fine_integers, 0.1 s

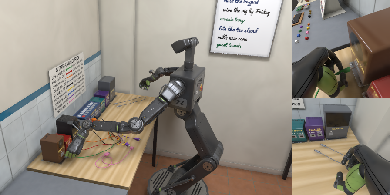R 472 -207 957, 13 46 -88, 95 -31 -2, 11, tips 17 28 106, 17 65 108, 7 43 74, -10 40 66, -21 39 59. L 499 695 836, 39 11 -92, 28 -96 0, 1, tips 19 -33 107, 19 -54 109, 7 -45 62, -10 -43 56, -22 -42 50. Base. Camera -460 1618 1826, 40 -82 -42, -89 -45 4
47166,-20748,95715,-22497,-16343,-5612,1098,1745,2839,10649,1739,6533,10796,665,4340,7428,-964,4020,6603,-2111,3911,5933,49904,69539,83615,-29907,-4328,-6278,96,1892,-3327,10732,1930,-5354,10930,656,-4493,6249,-1043,-4271,5562,-2185,-4173,5032,0,0,0

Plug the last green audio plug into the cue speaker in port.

47166,-20770,95706,-22496,-16338,-5610,1110,1717,2816,10661,1711,6530,10795,661,4375,7395,-1042,4037,6547,-2076,3929,5913,50496,69688,83619,-29889,-4332,-6271,0,1944,-4294,10167,2104,-4202,10241,656,-4445,6279,-1067,-4300,5554,-2137,-4173,5019,-10,8,-1
